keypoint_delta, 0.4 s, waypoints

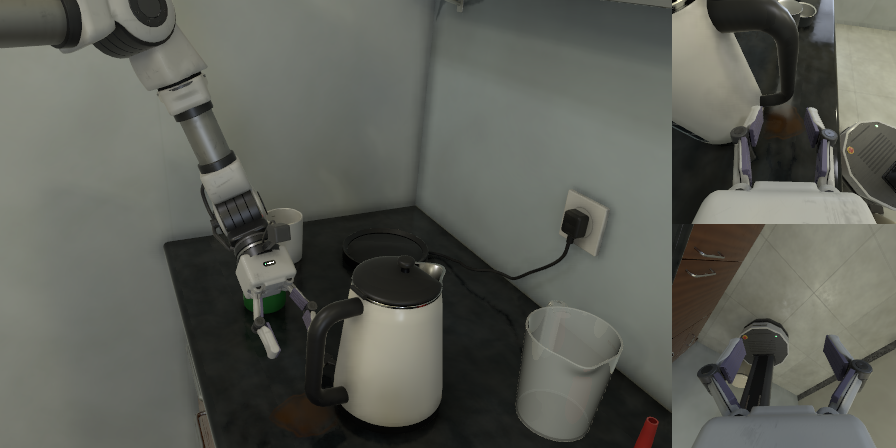R -127 350 -223, 0 100 0, -39 0 -92, 96. L -43 491 631, 42 53 -73, -86 0 -50, 54. Camera 594, 1 44 90, 100 -3 0

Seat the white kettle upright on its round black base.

R500500500500500500500500500 L537468434
